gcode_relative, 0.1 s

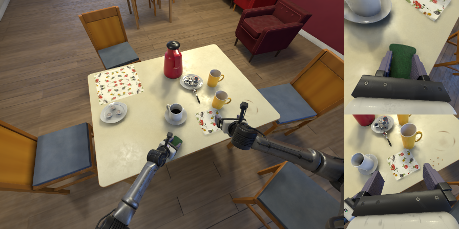R 448 -397 968, 73 -30 -61, -38 -93 0, 94. L 492 -143 768, 41 -71 -57, -87 -49 0, 44. Base. Head -21 59. Camera 224 -24 1572, 49 -19 -85, -36 -93 0

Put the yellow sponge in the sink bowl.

T2 G91 G1 X0.3 Y-9.3 Z0.3 A0.0 B0.0 C0.0 S39.9
